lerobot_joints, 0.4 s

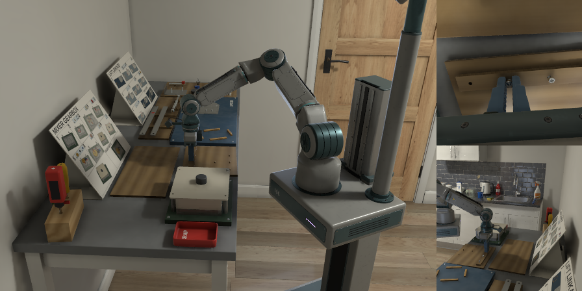R joints -81 -63 -117 100 -64 62 13, 341 -447 36, 0 0 -100, -42 -91 0, 8. Torso joints 558. Base. Camera 902 1014 842, -38 -82 -44, -91 42 1
{"j1.pos": -81.1, "j2.pos": -62.5, "j3.pos": -116.5, "j4.pos": 99.8, "j5.pos": -63.9, "j6.pos": 62.3, "j7.pos": 12.7, "grip.pos": 7, "t1.pos": 558.0, "forward.pos": 0.0, "left.pos": 0.0, "turn_left.pos": 0.0}

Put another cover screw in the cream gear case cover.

{"j1.pos": -80.5, "j2.pos": -60.8, "j3.pos": -114.8, "j4.pos": 99.8, "j5.pos": -62.2, "j6.pos": 63.9, "j7.pos": 12.1, "grip.pos": 0, "t1.pos": 558.0, "forward.pos": 0.0, "left.pos": 0.0, "turn_left.pos": 0.0}
